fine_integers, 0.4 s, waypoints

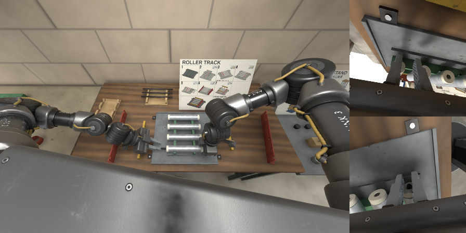R 342 -101 49, 0 0 -100, -99 -17 0, 16. L 315 135 53, 12 -70 -71, 99 17 0, 22. Base. Head 10 57. Camera 119 12 662, 53 10 -84, 18 -98 0
34224,-10105,4850,-24001,20250,29,1583,31508,13494,5331,15826,18824,-6553,2196,0,0,0,1807,9994

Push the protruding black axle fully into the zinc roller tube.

34201,-10076,4869,-24001,20248,23,1583,31616,12576,5739,15826,18819,-6545,2196,1,1,-2,1803,9991
